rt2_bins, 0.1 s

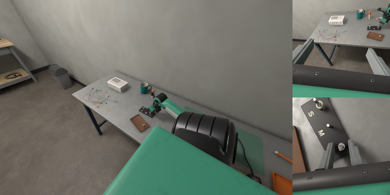R 414 -600 30, 35 -11 -93, -30 -95 0, 29. L 538 79 504, 33 -87 -37, -91 -19 -37, 110. Camera 102 -70 728, 43 -61 -66, -82 -58 0

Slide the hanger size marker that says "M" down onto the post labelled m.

0 128 131 138 128 128 130 188 128 128 128 128 128 128 0
